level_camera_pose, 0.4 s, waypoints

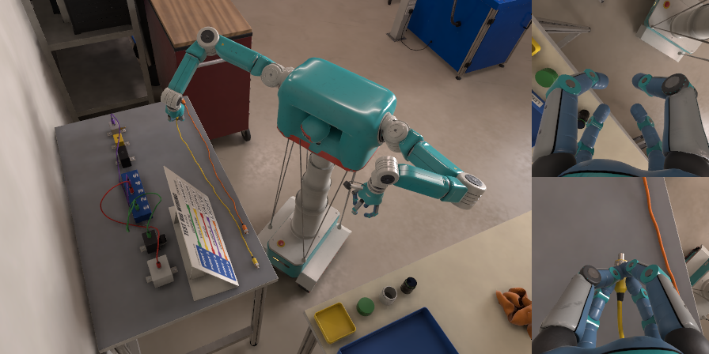R -338 1335 1402, -6 89 45, 78 32 -54, 4, tips 0 -2 121, 6 0 123, 0 15 122, -15 0 122. L 395 1148 785, -13 99 1, -61 -9 79, 39, tips 0 26 123, 26 0 123, 0 -26 123, -26 0 123. Base. Camera 1419, 5 78 62, 100 -6 0
R416834600494589545578532446004t500500500i500500500m500500500r500500500 L599787446487599501439491579039t500500500i500500500m500500500r500500500 B500500500

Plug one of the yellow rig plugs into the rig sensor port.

R407826596504598518554513417000t500518486i471500475m500472480r527501480
